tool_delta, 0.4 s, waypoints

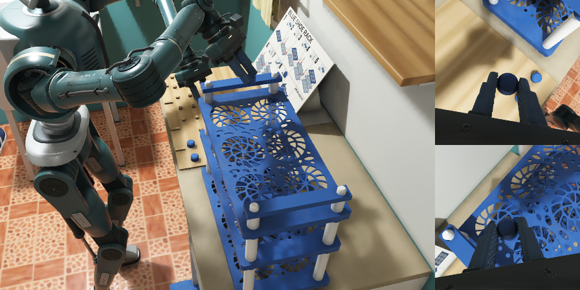R 74 647 941, 60 74 -29, -44 1 -90, 27. L -49 907 1170, 38 82 -42, -75 0 -66, 27. Base. Camera 1086, -1 69 73, 100 1 0

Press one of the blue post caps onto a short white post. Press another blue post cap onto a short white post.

R580600587495501505473 L636469450520500471473 B500500500
